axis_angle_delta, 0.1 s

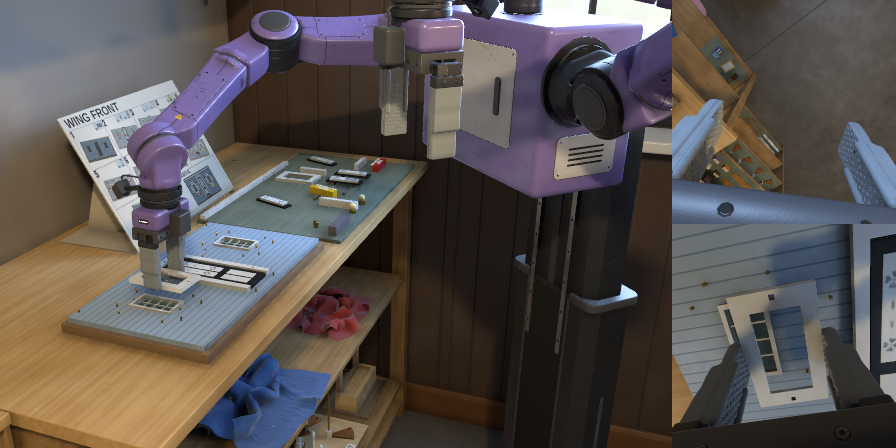R 614 -156 71, 4 1 -100, -70 -72 -4, 59. L 402 302 395, 0 0 -100, 0 100 0, 94. Base. Camera 781 976 600, -36 -86 -37, -92 39 -1

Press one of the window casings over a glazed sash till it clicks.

right position: 1.8 2.2 -1.5; rotation: 0.33 -0.94 0.02 0.7; gripper: 4.9
left position: 0.0 -0.1 0.0
base: 0.0 0.0 0.0
